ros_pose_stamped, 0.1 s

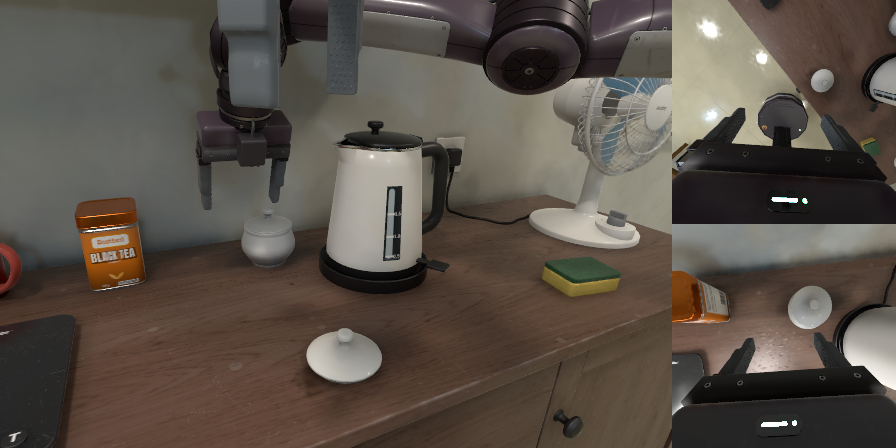R 720 -232 939, 24 -24 -94, -71 -70 0, 85. L 511 31 1110, 0 0 -100, 0 -100 0, 110. Camera 419 256 1117, 29 -89 -36, -95 -32 4
right_pose: {position: {x: 0.7202, y: -0.2319, z: 0.9389}, orientation: {x: 0.908, y: -0.381, z: 0.160, w: 0.065}}
right_gripper: {position: 0.0853}
left_pose: {position: {x: 0.5112, y: 0.0311, z: 1.1102}, orientation: {x: -1.000, y: 0.000, z: 0.001, w: 0.001}}
left_gripper: {position: 0.1100}

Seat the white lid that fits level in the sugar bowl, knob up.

finished: true
